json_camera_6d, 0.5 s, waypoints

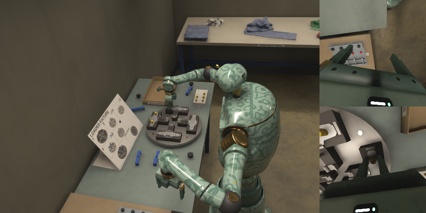R 80 2 1997, 9 79 61, 24 -61 75, 28. L 51 386 1272, 9 79 61, 82 28 -49, 110. Base. Camera 2126, -9 -79 -61
{"right": {"position": [0.080, 0.002, 1.997], "rotation": [-0.965, -0.081, 0.248, 0.244, -0.609, 0.755], "gripper": 0.028}, "left": {"position": [0.051, 0.386, 1.272], "rotation": [0.560, -0.542, 0.627, 0.824, 0.284, -0.491], "gripper": 0.110}, "base": [0.000, 0.000, 0.000]}

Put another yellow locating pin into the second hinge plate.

{"right": {"position": [0.116, -0.057, 1.993], "rotation": [-0.963, -0.075, 0.258, 0.249, -0.608, 0.753], "gripper": 0.028}, "left": {"position": [0.051, 0.386, 1.272], "rotation": [0.560, -0.542, 0.627, 0.824, 0.285, -0.491], "gripper": 0.110}, "base": [0.000, 0.001, -0.001]}
